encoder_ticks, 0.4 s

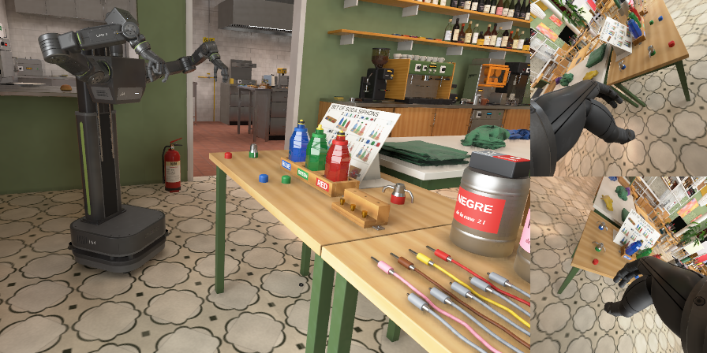R joints 134 70 -112 108 96 -69 21, 503 -301 1082, 0 0 -100, 96 29 0, 36, tips 12 15 105, 20 64 105, 5 63 105, -8 34 55, -18 33 50. L joints 120 71 -96 107 94 -74 21, 503 301 1081, 0 0 -100, -95 30 0, 50, tips 13 -8 105, 20 -70 105, 5 -71 105, -8 -34 55, -18 -33 50. Torso joints 638. Base. Camera 1395 -1607 1123, -28 92 -28, 95 31 5
3568,2843,773,3274,3146,1263,2289,36,12,15,105,20,64,105,5,63,105,-8,34,55,-18,33,50,3419,2856,951,3269,3113,1209,2284,50,13,-8,105,20,-70,105,5,-71,105,-8,-34,55,-18,-33,50,638,0,0,2048

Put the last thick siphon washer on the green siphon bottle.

3567,2841,773,3273,3146,1264,2290,36,13,15,105,20,64,105,5,63,105,-8,33,55,-18,33,49,3418,2856,950,3267,3114,1210,2283,50,12,-9,105,20,-71,105,6,-70,106,-8,-34,55,-17,-32,49,638,26,102,1988
